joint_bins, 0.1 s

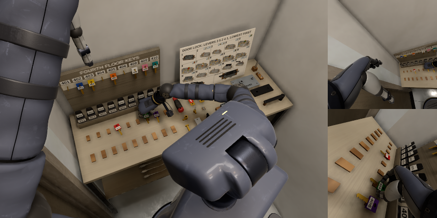R joints 38 49 -58 88 73 -43 -40, 550 -234 18, 16 -9 -98, 48 88 0, 13, tips 15 27 125, 15 67 126, 6 44 74, -10 40 66, -22 39 59. L joints 155 12 -91 59 112 -108 50, 412 48 762, 0 0 -100, -100 0 0, 96, tips 15 12 123, 21 -106 124, 4 -106 125, -13 -107 122, -28 -104 102. Torso joints 816. Base. Camera 53 176 1061, 37 -40 -84, -73 -69 1

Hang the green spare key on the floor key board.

128 129 128 129 128 127 129 0 128 128 128 128 128 128 128 128 128 128 128 128 128 128 128 128 128 128 128 128 128 128 255 128 128 128 128 128 128 128 128 128 128 128 128 128 128 128 128 128 128 128
